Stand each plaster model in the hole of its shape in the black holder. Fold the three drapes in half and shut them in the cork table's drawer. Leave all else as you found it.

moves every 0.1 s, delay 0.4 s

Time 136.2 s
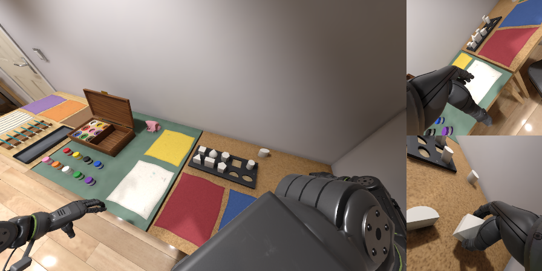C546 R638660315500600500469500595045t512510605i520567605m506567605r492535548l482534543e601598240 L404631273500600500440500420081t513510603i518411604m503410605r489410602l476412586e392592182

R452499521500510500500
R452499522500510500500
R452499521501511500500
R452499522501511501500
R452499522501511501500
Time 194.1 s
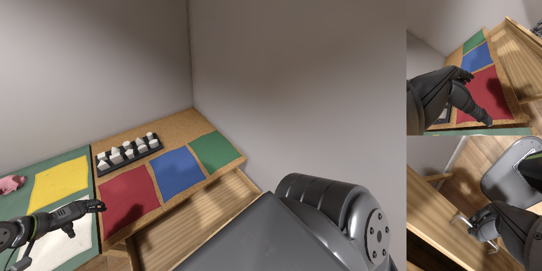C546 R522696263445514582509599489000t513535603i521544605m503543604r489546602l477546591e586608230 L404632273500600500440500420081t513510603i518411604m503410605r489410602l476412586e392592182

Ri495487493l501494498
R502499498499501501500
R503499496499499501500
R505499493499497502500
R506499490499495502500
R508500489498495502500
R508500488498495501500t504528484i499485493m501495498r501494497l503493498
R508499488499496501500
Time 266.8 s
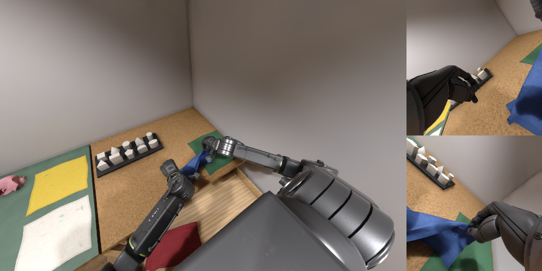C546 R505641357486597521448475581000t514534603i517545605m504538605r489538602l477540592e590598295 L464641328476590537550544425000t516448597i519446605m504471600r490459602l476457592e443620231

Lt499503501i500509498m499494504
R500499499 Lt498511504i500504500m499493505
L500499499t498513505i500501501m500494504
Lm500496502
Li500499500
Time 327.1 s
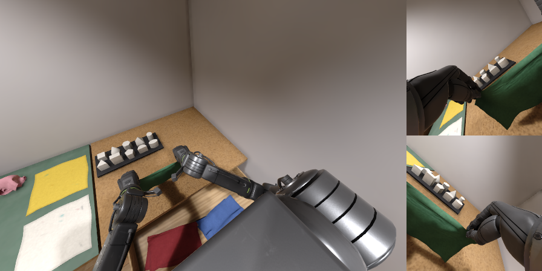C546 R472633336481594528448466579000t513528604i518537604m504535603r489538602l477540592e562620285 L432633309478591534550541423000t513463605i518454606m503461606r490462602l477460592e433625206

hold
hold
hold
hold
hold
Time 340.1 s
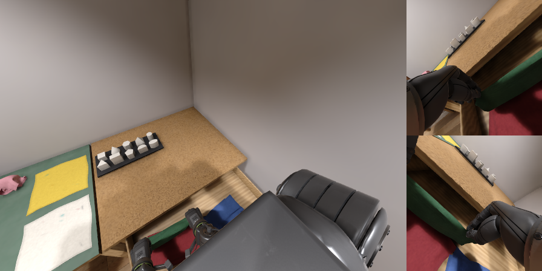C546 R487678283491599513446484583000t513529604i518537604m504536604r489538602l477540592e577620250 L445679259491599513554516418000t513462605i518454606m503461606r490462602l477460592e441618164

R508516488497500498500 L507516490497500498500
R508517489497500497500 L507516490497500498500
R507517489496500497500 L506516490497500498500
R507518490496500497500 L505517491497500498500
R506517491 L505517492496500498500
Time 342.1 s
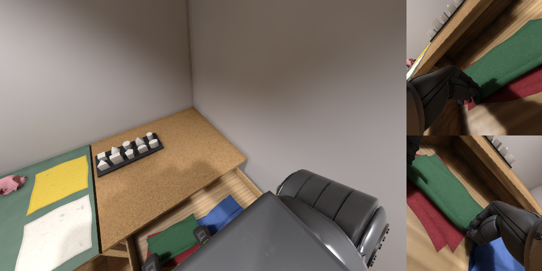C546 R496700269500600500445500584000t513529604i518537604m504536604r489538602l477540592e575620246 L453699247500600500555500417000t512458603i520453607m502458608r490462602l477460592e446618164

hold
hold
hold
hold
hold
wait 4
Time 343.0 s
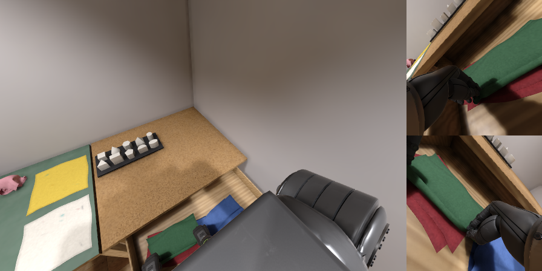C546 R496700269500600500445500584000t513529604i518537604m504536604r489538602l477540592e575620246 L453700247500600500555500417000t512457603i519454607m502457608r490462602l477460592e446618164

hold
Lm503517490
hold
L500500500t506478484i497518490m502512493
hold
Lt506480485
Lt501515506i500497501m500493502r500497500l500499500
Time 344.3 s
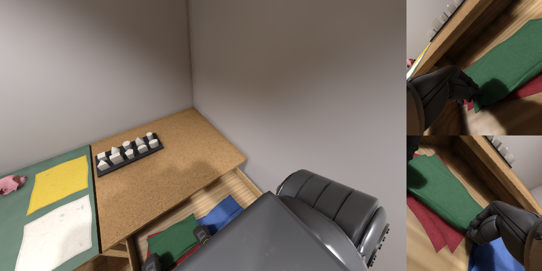C546 R496700269500600500445500584000t513529604i518537604m504536604r489538602l477540592e575620246 L453700247500600500555500417000t512451600i519458605m504466602r490460602l477459592e446618164

Lt500511504i500499498m499493503
Lt499514504i500498499m499492503
Lt499513504i501499500
Lt499509504i501501501m499494503
hold
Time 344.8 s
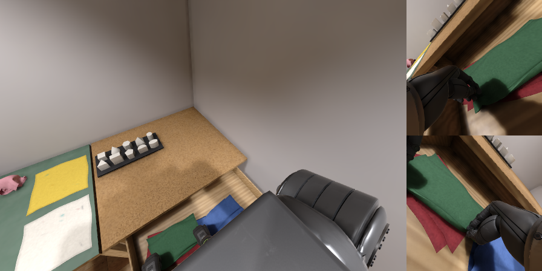C546 R496700269500600500445500584000t513529604i518537604m504536604r489538602l477540592e575620246 L453700247500600500555500417000t512451601i519459604m504465601r490458602l477456592e446618164

Rt505534481 Lt498509503i501502499m498495502
Rt504527487i498489494m500498498r500504501l499503500 Lt498513503i501498500m498492503r500497500l499497500
Rt501510496i500505500m500510501r499512502l498509501 Lt498517504i501490502m498487503r500490500l500495500
Rt500495501i500515502m500518502r499515501l499515500 Lt497525504i501483502m499482503r499488500l500488500
Rt500492501i500518501m500515501r500514499l501515500 Lt497525504i501484502m500484502r500492500
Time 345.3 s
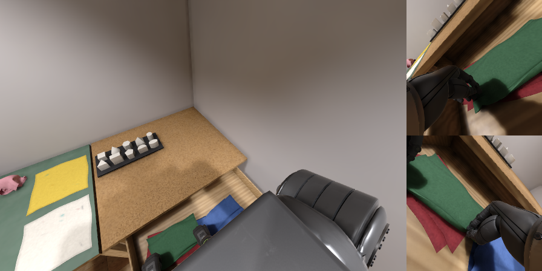C546 R496700269500600500445500584000t513529604i518537604m504536604r489538602l477540592e575620246 L453700247500600500555500417000t512451601i520459604m504463601r490458602l477456592e446618164

Rt500489502i499515501m500513501r501509499l501510499 Lt499516501i500491500r500495500
Rt500494501i500507500m500506500 Lt501506500i499497500r500496500l500495500
Rt500498500i500501500 Li498500500r500497500l500497500
Lm501500500
R501499500 L500499500t501500499i498500500
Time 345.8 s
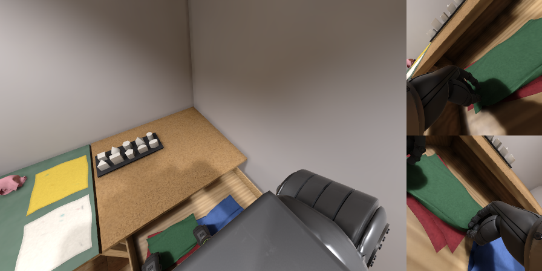C546 R496700269500600500445500584011t513527604i518551605m503551605r489552603l476554592e575620246 L453700247500600500555500417015t510473605i522446605m502446604r489447602l477446592e446618164

R501498499 L500498500
R503497496499500500500 L500496500t501500500i499500500m500501501
R505495493498500499500 L500495500t501500500
R507494491 L500493500i499501500
R507492491498499498500 L500491501t501499500
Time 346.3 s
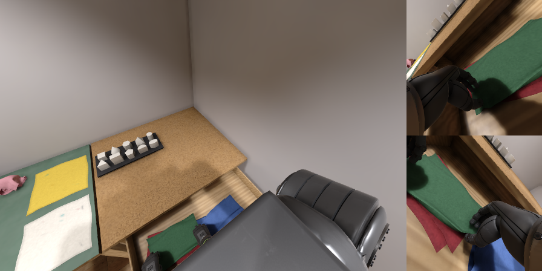C546 R496700269500600500445500584023t513522604i518557605m503557605r490557602l476558592e575620246 L453700247500600500555500417023t511478605i519443605m503442604r489443602l477441592e446618164

R507484496499500499500 L500489501
R508474501500500500500e517492505 L500488501
R509466507501500501500 L499483502
R510462512502500501500 L498478502501500500500e491495495
R516464517 L497472503502500501500
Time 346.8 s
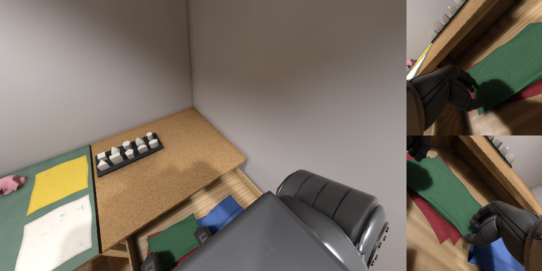C546 R498698266501600498445502584023t513522604i518557605m503557605r490557602l476558592e578618245 L453697247500600500555500417023t512478604i518443605m503443605r489443602l477441592e446618163

R523467523501500501500 L496469503
R531474528 L493468503502500501500
R537480531 L489468504503500502500
R539484533501500500500e533470532 L484468506504500503500
R540486534 L479468507506500504500
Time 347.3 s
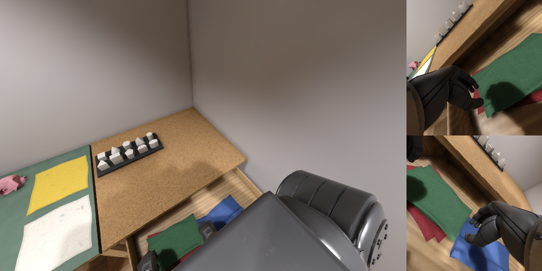C546 R503683270500600499445501584023t513522604i518557605m503557605r490557602l476558592e586614248 L452688248499600501555502417022t512478605i518444605m503443605r489443602l477441592e443616161

R541486534 L475468507507500505500
R540486534 L473469507507500505500
R534488529 L476474506506500504500e482491496
R527491522 L481480505505500503500e484493498
R516495514 L488488503
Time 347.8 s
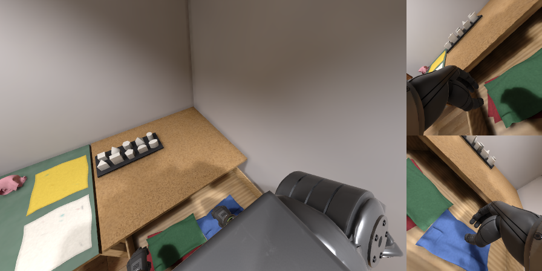C546 R519675283500600500445500583023t513522604i518557605m503557605r490557602l476559592e600602260 L446674250496600507555508417022t512478605i518444605m503443605r489443602l477441592e439613158

L494494501
R502499502
hold
hold
hold
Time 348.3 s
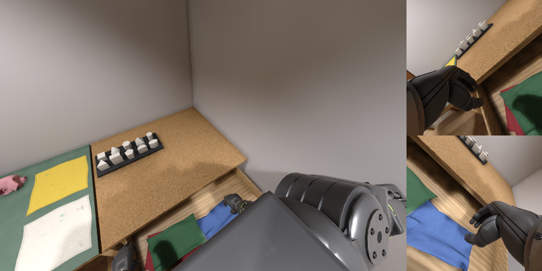C546 R531671293500600500445500583023t513522604i518557605m503557605r490557602l476559592e609587271 L438665252491599514554517418022t512478605i518444605m503443605r489443602l477441592e432610156

hold
hold
L499501500
hold
hold
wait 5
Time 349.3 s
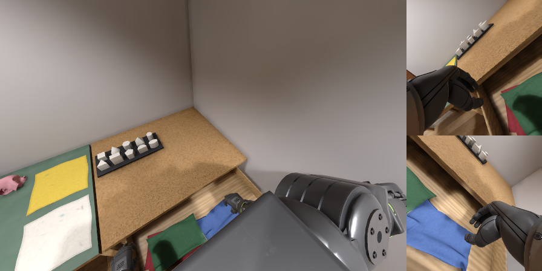C546 R532671294500600500445500584023t513522604i518557605m503557605r490557602l476559592e609587272 L437665252491599515554517418022t512478605i518444605m503443605r489443602l477441592e431609156

hold
R502503504500501500500t500499500i500501500m500501500r500502500l500502500
R504507510500503500500t500494500i500506500m500505500r500506500l500506500
R506513517500505500500m500505500r500505500
R508517522500506500500t500496500i500504500
R510520525500507500500
R511521527500507500500
R512523526500506500500
R512523524e493509505
R514525521e493508505
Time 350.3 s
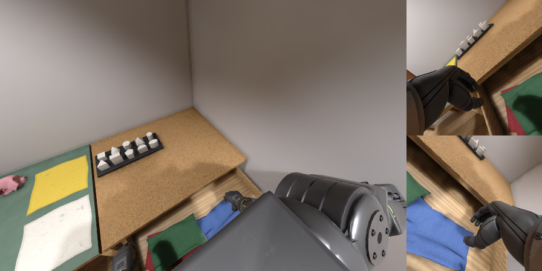C546 R534674299500600500449500586033t513517604i518562606m503562605r490562602l477564592e608589272 L437664252491599515554517418022t512478605i518444605m503443605r489443602l477441592e431609156

R515524519
R514521516
R510516512
R506509507
hold
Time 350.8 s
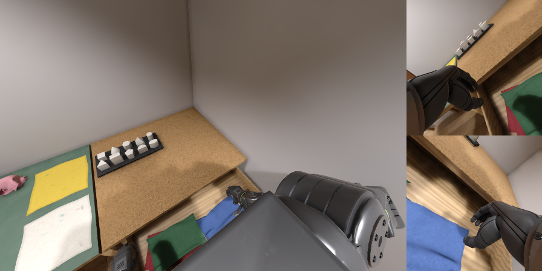C546 R539685309500600500455500589034t512516604i518562606m503562605r489563602l477564592e605593273 L437665252491599515554517418022t512478605i518444605m503443605r489443602l477441592e431609156

hold
R500500500
hold
hold
hold
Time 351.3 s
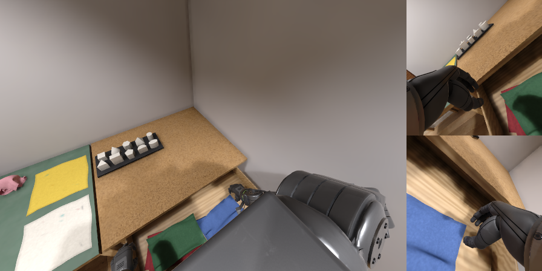C546 R543691314500600500455500589034t512516604i518562606m503562605r489563602l477564592e604595273 L437665252491599514554517418022t512478605i518444605m503443605r489443602l477441592e431609156

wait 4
R499500501498503499500
R498501503496506499500
R497502505492510498500
R497503506489513498500
R497503507487514498500
R497504507487515498500
R497504507487515497500
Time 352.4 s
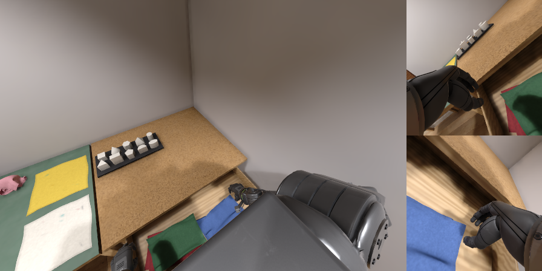C546 R543692315500600497459503591034t512516604i518562606m503562605r489563602l477564592e603595274 L437665252491599515554517418022t512478605i518444605m503443605r489443602l477441592e431609156

R497504508487516497500
R497503507487516497500
R497503507487515498500
R497504507487515498500
R497504507487515498500
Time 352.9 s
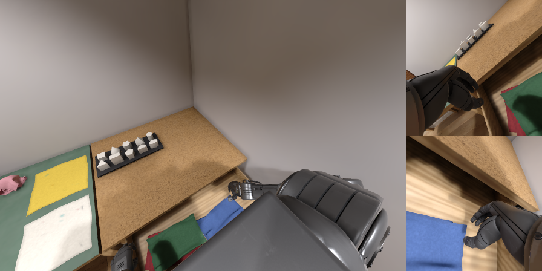C546 R542693317501598478480521596034t512516604i518562606m503562605r490563602l477564592e600597281 L437665252491599514554517418022t512478605i518444605m503443605r489443602l477441592e432610156

R497505506488514498500
R497506505490511498500
R498507503494507499500
R499509502497504499500
R500510500
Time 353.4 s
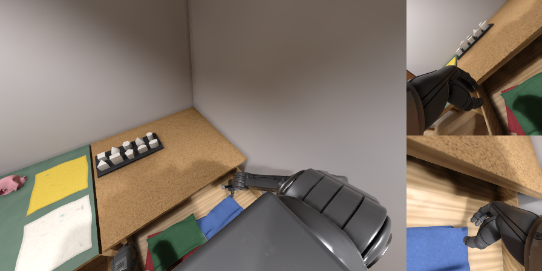C546 R541695320497592462501538592034t512516604i518562606m503562605r490563602l477564592e595600286 L437665252491599514554517418022t512478605i518444605m503443605r489443602l477441592e432610156

R500510500
R499508498
R499507496
R500504494
R500502493
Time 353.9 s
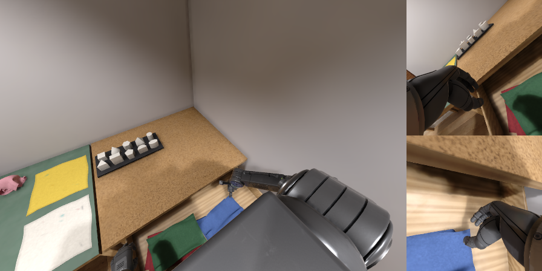C546 R540698321494588453511547588034t512516604i518562606m503562605r490563602l477564592e591603287 L437665252491599514554517418022t512478605i518444605m503443605r489443602l477441592e432609156

R499500492
R499500492
R499499493
R499499494
hold
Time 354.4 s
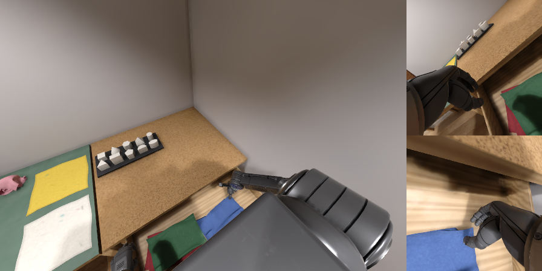C546 R540701319495588453511547588034t512516604i518562606m503562605r490563602l477564592e590605286 L437665252491599514554517418022t512478605i518444605m503443605r489443602l477441592e432609156

hold
hold
hold
hold
Rt500503500i500497500m500497500r500497500l500497500
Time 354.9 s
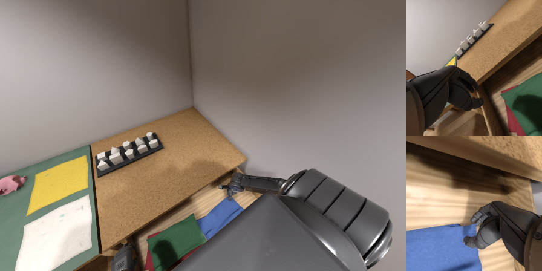C546 R539701317495588454511547588034t512516604i518562606m503562605r490563602l477564592e590605285 L437665252491599514554517418022t512478605i518444605m503443605r489443602l477441592e432610156

R501500500t500505500i500494500m500495500r500495500l500495500
R501500500500499500500t500505500i500494500m500495500r500495500l500495500
R502499500t500504500i500494500m500495500r500495500l500495500
Rt500504500i500494500m500495500r500495500l500495500
R501499499500500501500t500504500i500494500m500495500r500495500l500495500
R501500499t500504500i500494500m500495500r500495500l500495500
Rt500504500i500494500m500495500r500495500l500495500
Rt500504500i500494500m500495500r500495500l500495500
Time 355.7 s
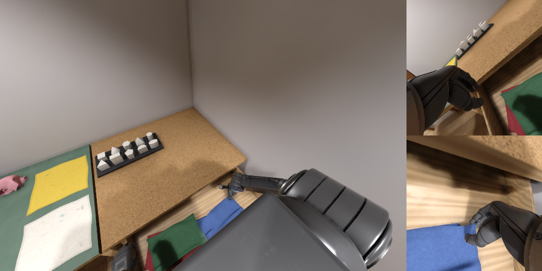C546 R540701317495588453511547588021t513522604i518555606m503556605r490556602l477558592e590605285 L437665252491599514554517418022t512478605i518444605m503443605r489443602l477441592e432610156

Rt500504500i500493500m500495500r500494500l500495500
Rt500505500i500493499m500495500r500494500l500495500
Rt500505500i500494498m500495500r500494500l500495500
Rt500505500i500495499m500494500r500494500l500494500
Rt500506500m500494500r500495500l500494500
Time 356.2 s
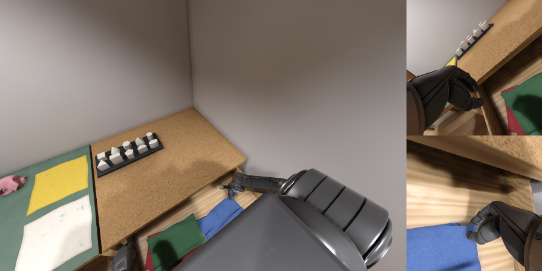C546 R540701317494588453510547588007t513528604i518546606m503548605r489548602l476550592e591605285 L437665252491599514554517418022t512478605i518444605m503443605r489443602l477441592e432609156

Rt500507500
Rm500498499
Rt502520493i498490496m501494497l501499500
Rt505533483i497483491m502490494
Rt507542475i496479488m502487493
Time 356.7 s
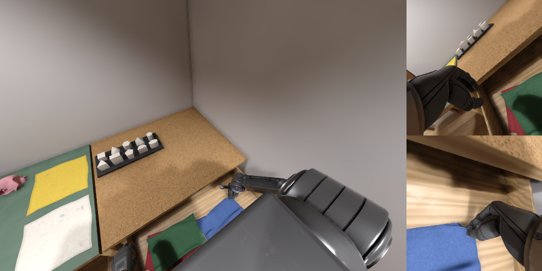C546 R540701317494588453510547588000t512531605i518541605m503541606r489540603l476542592e591605285 L437665252491599514554517418022t512478605i518444605m503443605r489443602l477441592e432610156

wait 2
R500497499m502488492
R499495499
R499492498
R499490498
R499489497
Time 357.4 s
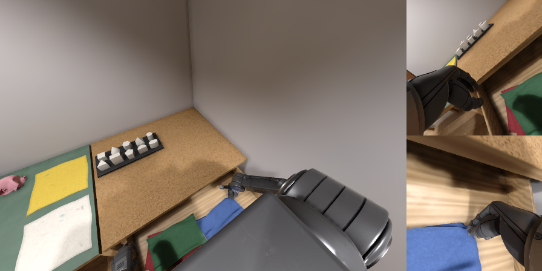C546 R540701317494588453510547588000t512535605i518540605m503540606r489538603l477540592e591605285 L437665252491599514554517418022t512478605i518444605m503443605r489443602l477441592e432609156

R499489496500500499500
R499489495e506493504
R499488494
R500489494
R499489494
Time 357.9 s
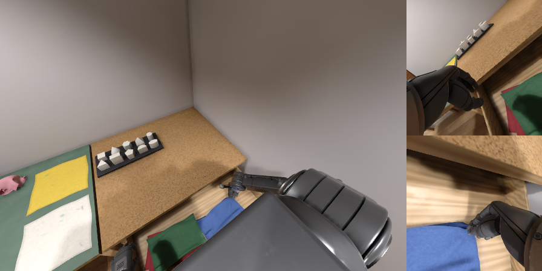C546 R540698316494588454510547588000t511536605i518540605m503540606r489538603l477540592e593603285 L437665252491599514554517418022t512478605i518444605m503443605r489443602l477441592e432610156

R499489494
R499489494
R499491494
R499493496
hold
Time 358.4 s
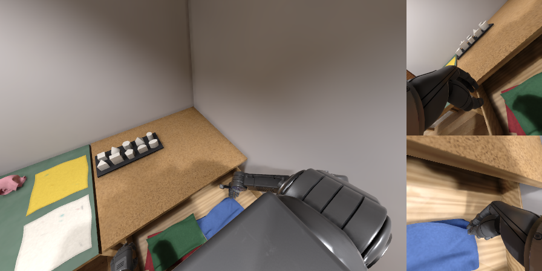C546 R539693314495588454511547588000t511536605i518540605m503540606r489538603l477540592e595600286 L437664252491599514554517418022t512478605i518444605m503443605r489443602l477441592e432609156

R500498499
R500499499
hold
hold
hold
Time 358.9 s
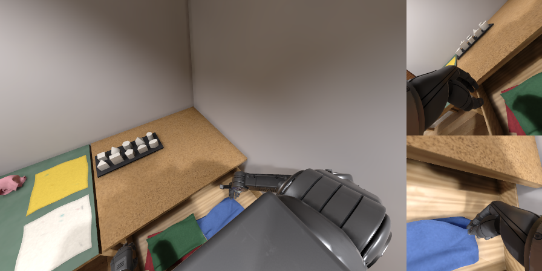C546 R539690312495588454511547588000t511536605i518540605m503540606r489538603l477540592e597598286 L437664252491599514554517418022t512478605i518444605m503443605r489443602l477441592e432609156

hold
R500500499
hold
hold
hold
hold
hold
hold
hold
hold
hold
hold
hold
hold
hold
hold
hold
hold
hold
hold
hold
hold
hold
Ri496479488
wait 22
R500501500
R500503502
R500506504
R501509506
R501511508
R501511508
R501511507500500501500
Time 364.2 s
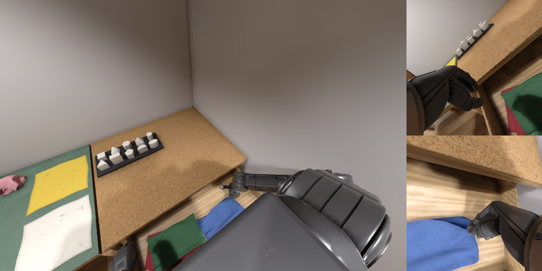C546 R539690312495588453511547588000t511536605i518540605m503540606r489538603l477540592e597598286 L437664252491599514554517418022t512478605i518444605m503443605r489443602l477441592e432609156

R501511507
R501511506
R501511506
R501510505
R501508504
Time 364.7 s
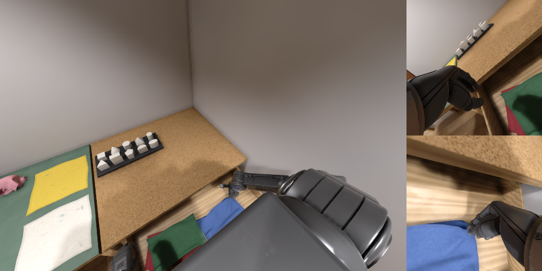C546 R540695315495588453510547588000t511536605i518540605m503540606r489538603l477540592e594601286 L437664252491599514554517418022t512478605i518444605m503443605r489443602l477441592e432609156

hold
hold
hold
hold
hold
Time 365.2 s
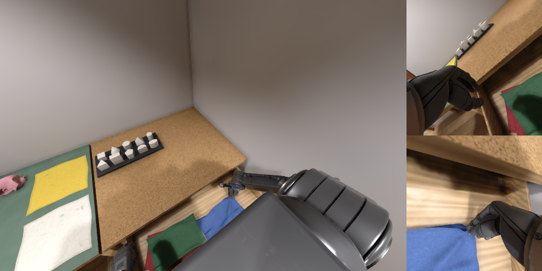C546 R540699318494588453510547588000t511536605i518540605m503540606r489538603l477540592e592603286 L437664252491599514554517418022t512478605i518444605m503443605r489443602l477441592e432609156

hold
Rt507538477m502488493
Rt505525487i498490495m501496496r499506500l498506501
Rt502501497i499506500m500511500r499513501l498512501
Rt501485499i500516501m501516499r499519500l500518500
Rt501481500i500518500r500515500l500514500
Rt501482501i499515500m500511500r501509499l501506499
Rt500493500i499506499m500505500l501504499
Rt500499500i499501500m500502500
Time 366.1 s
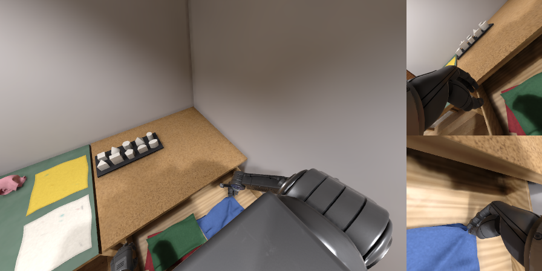C546 R540700318494588453510547588000t511537604i519542605m503544606r489544603l476545593e591603286 L437664252491599514554517418022t512478605i518444605m503443605r489443602l477441592e432609156

R500500500i500499500
R500500501
R500500503i500499500
R501499505
R501499506
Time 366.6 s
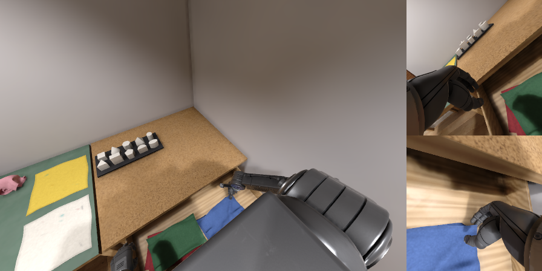C546 R540700318494588453510547588028t512519604i517560605m503559605r489559602l477560592e591603286 L437664252491599514554517418022t512478605i518444605m503443605r489443602l477441592e432609156

R501498507500500499500
R501496507
R500491506
R500486505
R499482502
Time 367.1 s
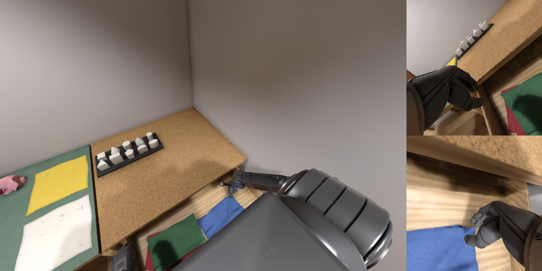C546 R540700320494588453510547588027t512519604i517559605m504559605r489560602l477561592e591603287 L437664252491599514554517418022t512478605i518444605m503443605r489443602l477441592e432609156

R498479498
R495476493
R494474491
R493476490
R494481491500499500500
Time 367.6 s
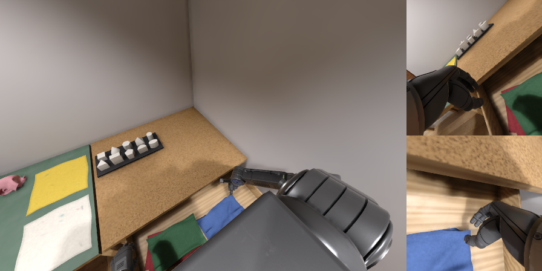C546 R540695322495588453511547588027t512519604i517559605m504559605r489560602l477561592e592601288 L437664252491599514554517418022t512478605i518444605m503443605r489443602l477441592e432609156

R496489494
hold
hold
hold
hold
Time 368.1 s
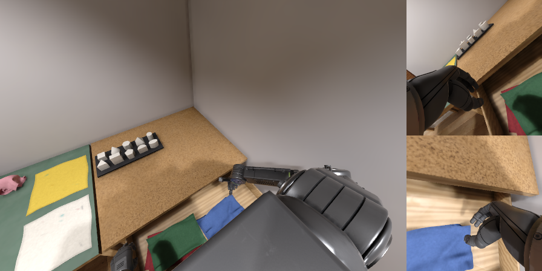C546 R538685319495588454510547588027t512519604i517559605m504559605r489560602l477561592e596597289 L437664252491599514554517418022t512478605i518444605m503443605r489443602l477441592e432609156

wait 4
R497497491498502503500t500497500i500504500m500503500r500503500l500504500
R493495482496504507500t500492500i500509500m500509500r500509500l500508500
R487491468492506511500m500508500r500508500
R482489458489508515500l500505500
R480487451487509517500e513489490
R479487450487510518500e513489489
